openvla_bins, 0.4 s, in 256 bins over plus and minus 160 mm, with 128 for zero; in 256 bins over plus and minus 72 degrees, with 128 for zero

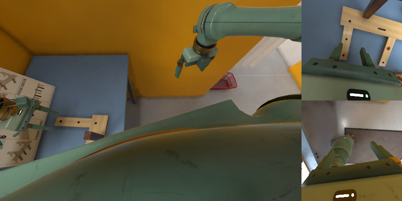R 171 -126 495, -1 40 92, 95 -28 13, 110. L -407 80 464, 31 39 87, -5 92 -39, 54. Base. Camera 629, 2 -39 -92

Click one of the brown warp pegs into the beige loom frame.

128 127 124 128 128 128 255 126 127 128 128 126 129 125 128 128 128
